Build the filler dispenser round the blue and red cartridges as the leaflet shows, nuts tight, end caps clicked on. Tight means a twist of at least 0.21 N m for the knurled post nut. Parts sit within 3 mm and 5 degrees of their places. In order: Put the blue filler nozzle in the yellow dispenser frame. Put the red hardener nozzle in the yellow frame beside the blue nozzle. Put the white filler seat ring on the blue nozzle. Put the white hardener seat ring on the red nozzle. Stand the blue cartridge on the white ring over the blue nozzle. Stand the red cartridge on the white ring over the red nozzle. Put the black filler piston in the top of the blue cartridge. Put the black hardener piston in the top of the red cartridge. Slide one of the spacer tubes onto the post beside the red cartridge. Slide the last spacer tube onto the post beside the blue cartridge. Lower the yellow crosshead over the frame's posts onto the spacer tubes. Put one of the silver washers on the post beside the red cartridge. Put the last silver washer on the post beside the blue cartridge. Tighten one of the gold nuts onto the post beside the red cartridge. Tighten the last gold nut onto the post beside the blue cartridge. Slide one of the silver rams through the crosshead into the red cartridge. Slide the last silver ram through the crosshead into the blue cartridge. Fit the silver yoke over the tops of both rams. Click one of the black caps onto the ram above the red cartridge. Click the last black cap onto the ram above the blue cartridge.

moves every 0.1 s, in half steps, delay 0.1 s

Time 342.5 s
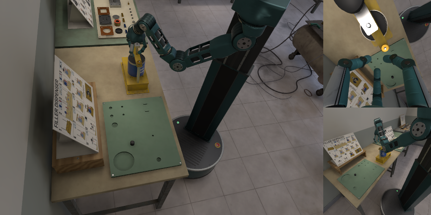C553 R493724504498600501568502427034t500475652i522513652m478513653e553713483

R506560397499472499500
R507560398500474500500
R507560398500476500500
R506560397500478500500
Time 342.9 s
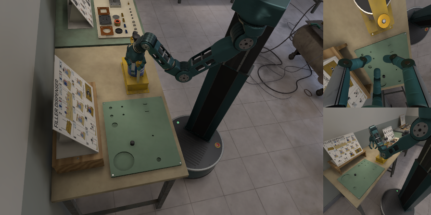C553 R494736483498600500581502441034t500475652i522513652m478513653e560721473

R506560397499478499500
R506560397499480499500
R506558397497484500500
R506560397499486501500
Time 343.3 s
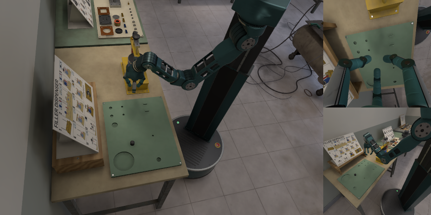C553 R495749462499600500589501455034t500475652i522513652m478513653e567726464

R507558398500486500500
R507560398500488500500
R506560397500490500500
R506560397499490501500
